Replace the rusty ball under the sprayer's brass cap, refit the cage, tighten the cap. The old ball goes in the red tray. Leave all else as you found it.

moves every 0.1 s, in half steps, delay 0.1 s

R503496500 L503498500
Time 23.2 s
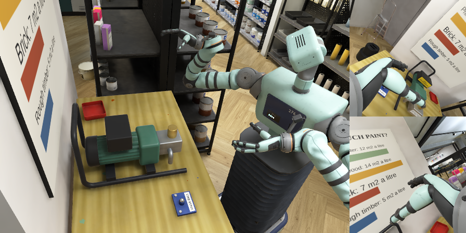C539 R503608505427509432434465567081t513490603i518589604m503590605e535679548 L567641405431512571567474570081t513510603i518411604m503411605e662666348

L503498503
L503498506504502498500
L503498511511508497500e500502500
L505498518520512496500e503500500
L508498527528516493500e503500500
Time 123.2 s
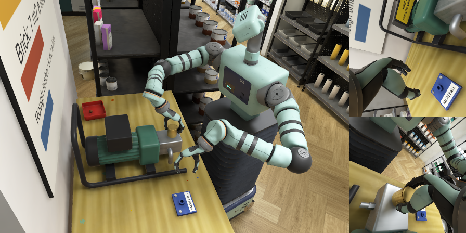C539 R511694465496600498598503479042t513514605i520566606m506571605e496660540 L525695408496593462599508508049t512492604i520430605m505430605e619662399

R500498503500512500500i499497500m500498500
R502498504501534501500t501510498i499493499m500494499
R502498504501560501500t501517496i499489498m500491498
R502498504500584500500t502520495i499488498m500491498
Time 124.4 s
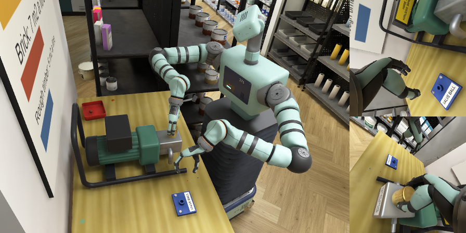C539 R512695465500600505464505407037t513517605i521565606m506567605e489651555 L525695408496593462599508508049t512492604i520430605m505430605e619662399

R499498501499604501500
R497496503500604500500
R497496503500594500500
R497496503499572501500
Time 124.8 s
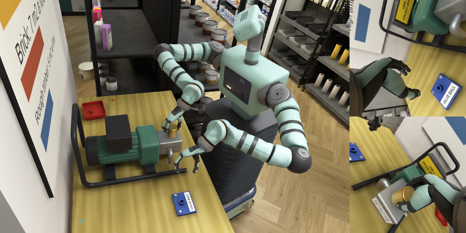C539 R512695465503600504412504452037t514517605i521565606m506567605e496639540 L525695408496593462599508508049t512492604i520430605m505430605e619662399

R497496506499546501500t500511498i499493499m500496499
Rt500501500i500501500m500501500
Rt499500500i500502500m500502500
R499496507t499500500i500503500m500502500
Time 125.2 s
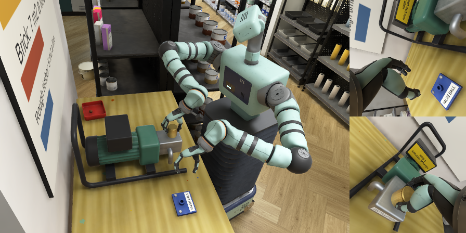C539 R512695465503600503401503487040t515514605i521565606m506567605e502632533 L525695408496593462599508508049t512492604i520430605m505430605e619662400

R499498504500488500500t499500500i500503500m500503500
R500498503501468499500t499499500i500503500m500503500
R502498504500440497500t498495499i500503500m500504500
R503498503500414497500t497495499i499502500m500502500
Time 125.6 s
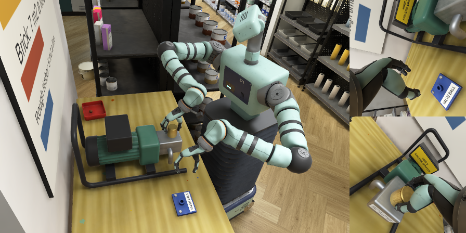C539 R511694465502600504405504470045t515512605i521569606m506570605e500633535 L525695408496593462599508508049t512492604i520430605m505430605e619662400

R502498504499400499500m499500500
R500498503499394499500t499499500m500499500
R501498501499394499500
R501496501499394499500
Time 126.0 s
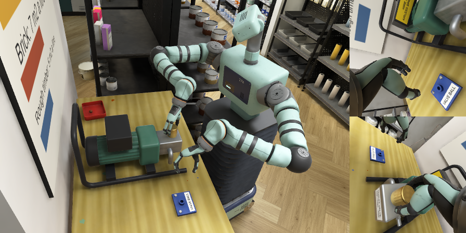C539 R511695465500600506451505413051t513508604i520570606m505571605e491647549 L525695409496593462599508508049t512492604i520430605m505430605e619662399

R501496501499394499500
R500496503497394497500
R500496503497396497500
R501496501499396499500e513538468
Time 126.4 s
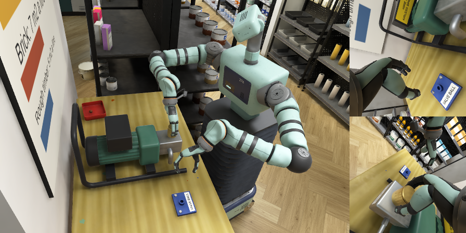C539 R511695465497600505519505402050t513508605i520570606m506571605e489656557 L525695408496593462599508508049t512492604i520430605m505430605e619662399

R501498501500396500500
R501498501499396499500
R503496503497408500500t500505500i500496500m500495500
R503496503499428501500
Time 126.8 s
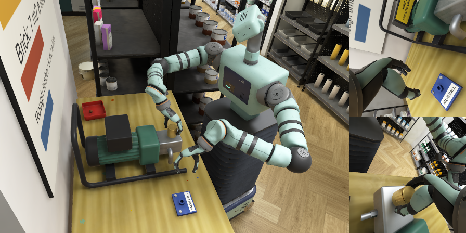C539 R511695465496600500588503452050t513508605i520570606m506570605e493662547 L525695408496593462599508508049t512492604i520430605m505430605e619662399

R503496503500454500500t500505500i500496500m500495500
R503496503500480500500t500504500i500495500m499500500
Rt500504500i500495500m500501500
Rt500499500i500499500m500499500
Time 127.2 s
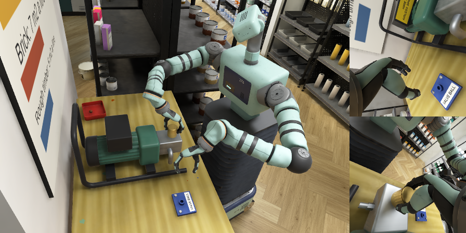C539 R511695465496600499598503480041t513512605i520565606m505566605e496660539 L525695408496593462599508508049t512492604i520430605m505430605e619662399

Rt500507499i499496499m500495499
R500498503500514500500t501515497i499492498m500492498
R500498503500534500500t502521496i499489498m500490498
R500496503500560500500t502520496
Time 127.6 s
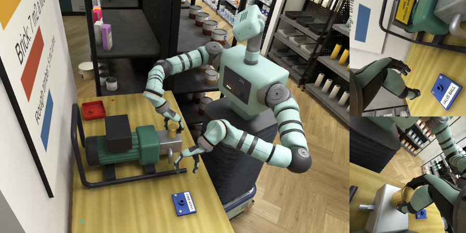C539 R511695465496600499596503472038t513514604i520564605m505565605e496661540 L525695408496593462599508508049t512492604i520430605m505430605e619662399

R500496503500584500500t502521495i499488498m500490498
R500498503500600500500
R500498503499604501500
R500498503499604501500
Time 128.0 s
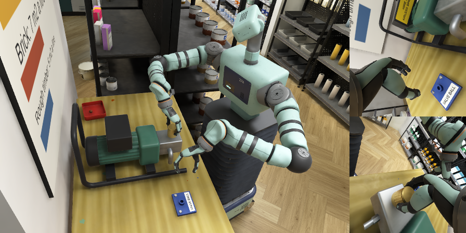C539 R511695465496600502558504419037t513515604i521564605m506565605e491661551 L525695408496593462599508508049t512492604i520430605m505430605e619662399

R500498503500604500500
R500498503499604499500e499462499
R500498503500604500500
R500496503500606500500
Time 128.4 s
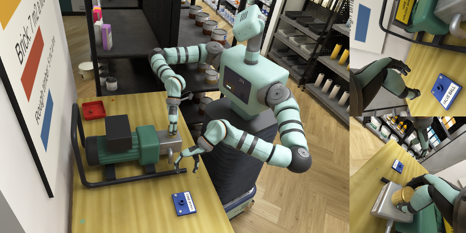C539 R512695465498600504493504400037t513515604i521564605m506565605e489653556 L525695408496593462599508508049t512492604i520430605m505430605e619662399

R500496503500606500500
R499498504500604500500
R499498504501606501500
R499496504500594503500
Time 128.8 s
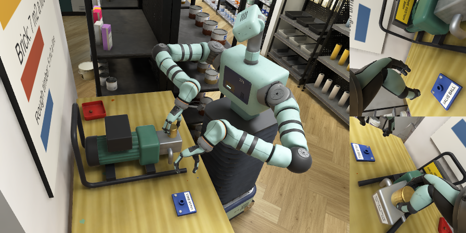C539 R511695465503600504418505443037t514515604i521564605m506565605e493641545 L525695408496593462599508508049t512492604i520430605m505430605e619662400

R499496504499572501500
R499496504500544500500t500510498i499494499m500495499
R499496504500518500500t500501500i500501500m500501500
Rt500499500
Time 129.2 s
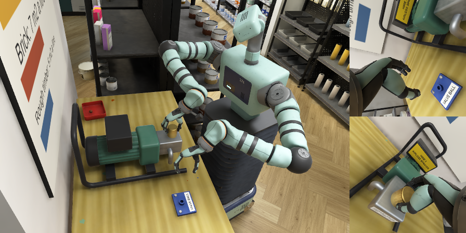C539 R511695465503600503401504485038t514514604i521564605m506564605e502631533 L525695408496593462599508508049t512492604i520430605m505430605e619662400

Ri500502500m500502500
R502496504500488500500t500499500i500503500m500503500
R502498504500468500500t499499500i500503500m500503500
R500498503499440499500t499495500i500504500m500504500
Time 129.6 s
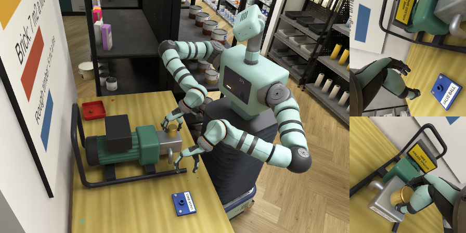C539 R511695465503600503402503480043t515512604i521567605m506567605e502631533 L525695408496593462599508508049t512492604i520430605m505430605e619662400

R500498503499414499500t499496500i499503500
R502498504500400500500t499498500
R502498504500396500500
R501496501499394499500t499500500e475570564
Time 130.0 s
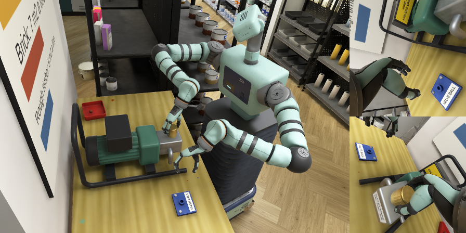C539 R511695465501600505434504425050t514508605i520570605m506570605e493642546 L525695409496593462599508508049t512492604i520430605m505430605e619662400

R501496501499394499500
R500498503499396499500
R501496501499396499500
R501496501499396499500
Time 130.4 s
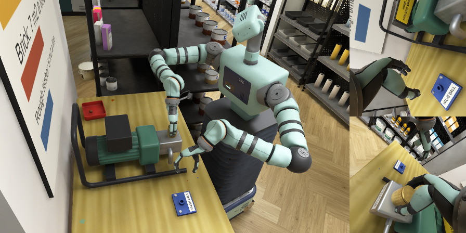C539 R511695465497600505508505400050t513508605i520570605m506570605e489654556 L525695408496593462599508508049t512492604i520430605m505430605e619662399

R501498501499394499500
R501498501499394499500
R501496501500396500500
R503496503499408501500t500505500i500495500m499495500
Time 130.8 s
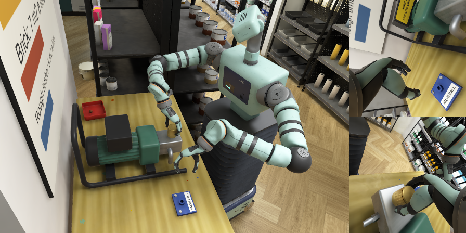C539 R511695465496600501577504437050t513508605i520570605m506570605e491660551 L525695408496593462599508508049t512492604i520430605m505430605e619662399

R503496503499428501500
R503496503500454500500t500505500i500495500m500495500
R502498504500482500500t500504500i500498500m500495500
Rt500504500i500501500m500501500
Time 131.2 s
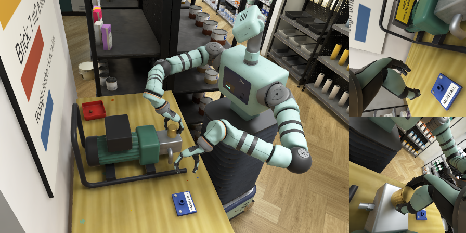C539 R511695465496600499597503477041t513512605i520566605m505566605e496659540 L525695408496593462599508508049t512492604i520430605m505430605e619662399

Ri500498500m500498500
Rt501511498i499493499m500494498
R500496503500512500500t501518496i499489498m500489497
R500496503500532500500t501519496m500489497
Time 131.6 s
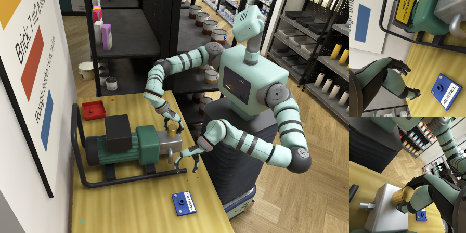C539 R511695465496600499597503477038t513515604i520565605m505565605e496659539 L525695408496593462599508508049t512492604i520430605m505430605e619662399

R502498504501558501500t501520495i499488498m500488497
R502498504501586501500
R500496503499600501500
R499496504497604500500t502520495i498489498
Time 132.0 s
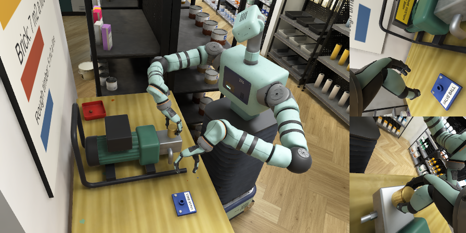C539 R511695465495600502573505432037t512515604i521564605m505565605e492660548 L525695408496593462599508508049t512492604i520430605m505430605e619662399

R499498504499606499500e488476540
R500498503499606499500
R500496503500604500500
R499496504500604500500
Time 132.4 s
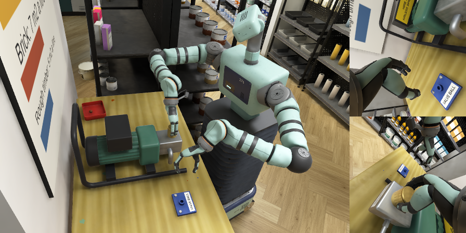C539 R512695465498600504503504400037t513516604i520565605m505565605e489654557 L525695408496593462599508508049t512492604i520430605m505430605e619662399

R500498503499606501500
R500496503499606501500
R499496504500604500500
R499498504501604501500
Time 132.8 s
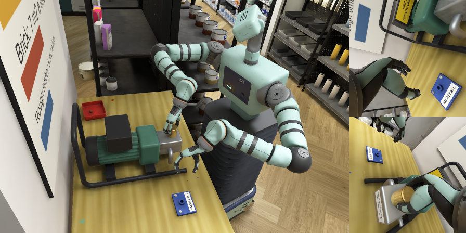C539 R511695465502600504430504428037t513515604i520564605m505564605e492643548 L525695408496593462599508508049t512492604i520430605m505430605e619662399

R500496503501594501500
R499496504500572500500
R500496506499544501500t500510499i499494500m500494499
R500496506500518500500t500501500i500501500m500501500
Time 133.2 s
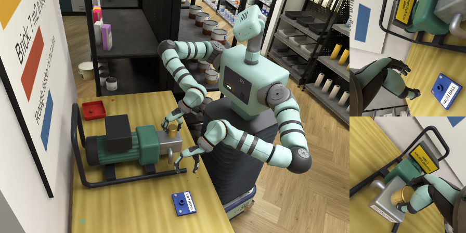C539 R511695465503600503402504483037t514515604i520564605m505564605e501631534 L525695408496593462599508508049t512492604i520430605m505430605e619662400

R500496506500504500500t500499500i500501500
Rt500499500i500502500m500502500
R500496503500488500500t499499500i500502500m500502500
R501496501500466500500t499498500i500503500m500503500
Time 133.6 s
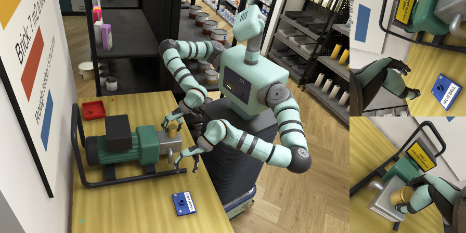C539 R511695465503600503401503486042t515512605i521566605m505566605e502629532 L525695408496593462599508508049t512492604i520430605m505430605e619662399

R500498503500440500500t499495500i500504500m500504500
R502498504499416499500t499496500i499503500
R502498504499400499500t499498500m500502500
R500498503500396500500
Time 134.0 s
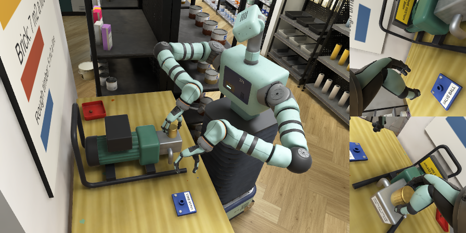C539 R511695465502600504421504439049t514508605i520570605m505569605e495637541 L525695408496593462599508508049t512492604i520430605m505430605e619662400

R501498501500394500500
R501496501499394499500e483560552
R500496503499396499500
R500498503499396499500
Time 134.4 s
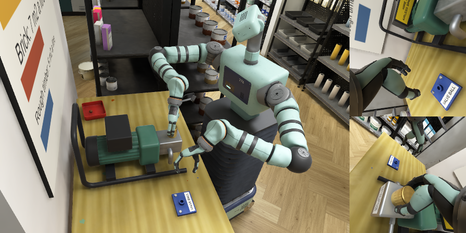C539 R511695465498600505489505401050t513508605i520570605m505570605e489650555 L525695408496593462599508508049t512492604i520430605m505430605e619662399

R501496501499396499500
R501496501499396499500
R501498501499394499500
R503498503500394500500
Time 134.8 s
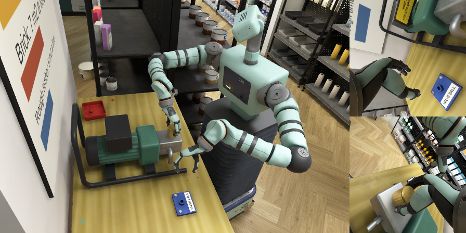C539 R511695465496600503555504417050t513508605i520570605m505570605e490658554 L525695408496593462599508508049t512492604i520430605m505430605e619662399

R503496503500408500500t500505500i500495500m500495500
R503496503500428500500
R503496503499454501500t500505500i500495500m500495500
R500496503499482501500t499504500i500495500m501500500
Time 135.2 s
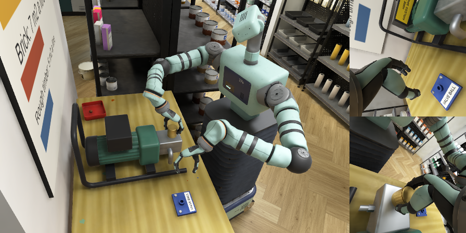C539 R511695465496600499597503475042t513512605i520566605m505566605e495659541 L525695408496593462599508508049t512492604i520430605m505430605e619662399

Rt499499500i500495500m500501500
R502498504t500504499i500497499m500497499
Rt501512498i499494499m500493499
R500498503500512500500t501520496i499490498m500490498
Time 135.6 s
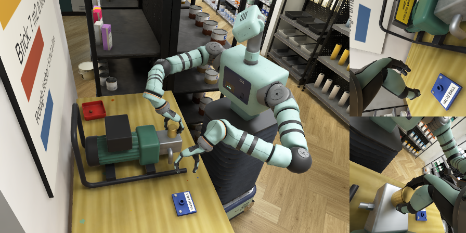C539 R511695465496600498598503479040t513513605i520565606m505566605e496659539 L525695408496593462599508508049t512492604i520430605m505430605e619662399

R500496503500532500500t501517497i499491499m500492498
R502496504500560500500t501517497i499490499m500491498
R500498503500586500500t501519496i499489498m500490498
R500498503500600500500t502520496
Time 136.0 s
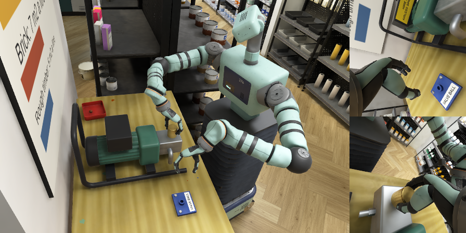C539 R511695465496600501585504447037t512515604i520564605m505564605e493660545 L525695408496593462599508508049t512492604i520430605m505430605e619662399

R499498504500604500500
R499498504499604501500m499489497e488472540
R500498503499604501500
R500498503499604499500
